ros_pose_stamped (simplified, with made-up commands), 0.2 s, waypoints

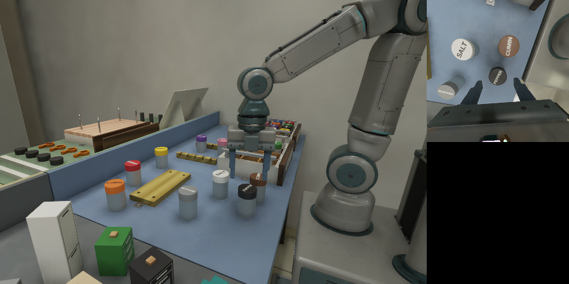R 306 164 117, 0 -1 -100, -96 -29 0, 69. Base. Camera 181 673 363, 38 -87 -30, -91 -41 2
pose: {position: {x: 0.3057, y: 0.1644, z: 0.1172}, orientation: {x: 0.802, y: -0.597, z: 0.002, w: 0.004}}
gripper: {position: 0.0694}
base: {forward: 0.0000, left: 0.0000, turn_left: 0.000}

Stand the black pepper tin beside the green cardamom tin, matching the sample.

pose: {position: {x: 0.3062, y: 0.1645, z: 0.1154}, orientation: {x: 0.803, y: -0.597, z: 0.001, w: 0.003}}
base: {forward: -0.0001, left: 0.0000, turn_left: 0.000}
